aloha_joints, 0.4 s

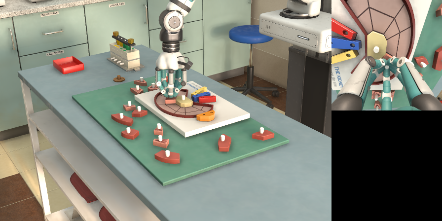R joints 7 39 104 9 32 34, 608 -47 905, 9 7 -99, 66 -75 1, 9, tips 0 -13 146, 12 -4 146, 8 10 146, -7 10 146, -11 -4 146. Torso joints 741. Base. Camera 1436 1347 1586, -45 -79 -42, -86 52 -4
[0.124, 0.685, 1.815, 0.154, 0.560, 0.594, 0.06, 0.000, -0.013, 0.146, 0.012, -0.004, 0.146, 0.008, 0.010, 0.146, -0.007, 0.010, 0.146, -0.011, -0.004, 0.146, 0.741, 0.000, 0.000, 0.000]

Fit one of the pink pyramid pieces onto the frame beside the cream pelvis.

[0.122, 0.688, 1.816, 0.155, 0.556, 0.594, 0.00, 0.000, -0.011, 0.145, 0.008, -0.002, 0.144, 0.005, 0.006, 0.144, -0.004, 0.006, 0.144, -0.006, -0.001, 0.143, 0.741, 0.000, 0.000, 0.000]
